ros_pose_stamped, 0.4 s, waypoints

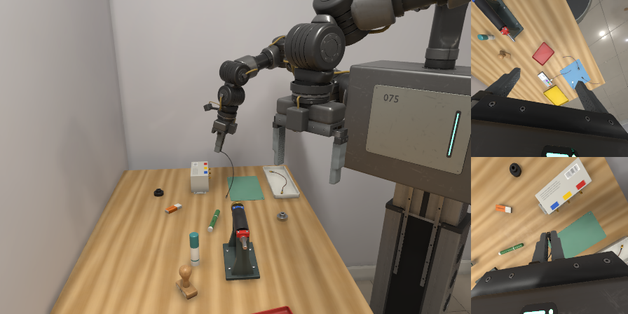R 121 -674 188, 11 -23 -97, -90 -43 0, 8. L 451 -73 387, 0 0 -100, 0 100 0, 110. Base. Camera 963 262 635, -66 -66 -36, -71 71 0
right_pose: {position: {x: 0.1209, y: -0.6737, z: 0.1884}, orientation: {x: 0.840, y: -0.528, z: 0.108, w: 0.068}}
right_gripper: {position: 0.0076}
left_pose: {position: {x: 0.4506, y: -0.0733, z: 0.3869}, orientation: {x: 0.000, y: -1.000, z: 0.000, w: 0.001}}
left_gripper: {position: 0.1100}
base: {forward: 0.0000, left: 0.0000, turn_left: 0.000}

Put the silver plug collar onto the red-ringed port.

right_pose: {position: {x: 0.0589, y: -0.7209, z: 0.1034}, orientation: {x: 0.900, y: -0.385, z: -0.034, w: 0.201}}
right_gripper: {position: 0.0000}
left_pose: {position: {x: 0.4511, y: -0.0727, z: 0.3865}, orientation: {x: 0.000, y: -1.000, z: 0.000, w: 0.001}}
base: {forward: -0.0008, left: -0.0001, turn_left: -0.001}
